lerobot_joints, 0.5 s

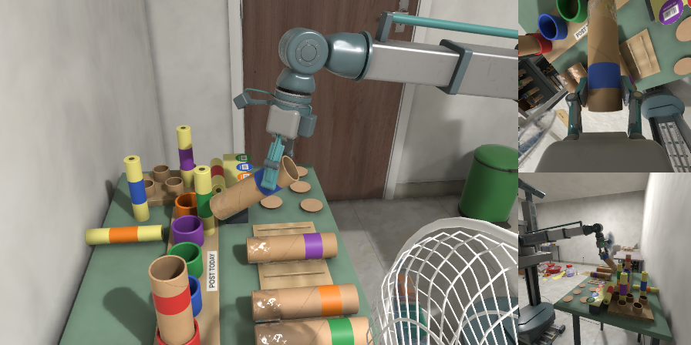R joints -3 98 142 143 8 -86 33, 832 76 199, 20 15 -97, -46 -86 -23, 51. Torso joints 579. Base. Camera 923 723 599, -8 -85 -51, -100 9 0
{"j1.pos": -3.2, "j2.pos": 98.5, "j3.pos": 142.2, "j4.pos": 143.3, "j5.pos": 8.2, "j6.pos": -86.4, "j7.pos": 32.6, "grip.pos": 53, "t1.pos": 579.4, "forward.pos": 0.0, "left.pos": 0.0, "turn_left.pos": 0.0}

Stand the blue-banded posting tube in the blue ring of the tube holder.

{"j1.pos": -3.3, "j2.pos": 98.5, "j3.pos": 207.5, "j4.pos": 208.6, "j5.pos": 20.1, "j6.pos": -100.2, "j7.pos": 49.2, "grip.pos": 49, "t1.pos": 579.4, "forward.pos": -0.2, "left.pos": 0.0, "turn_left.pos": 0.0}
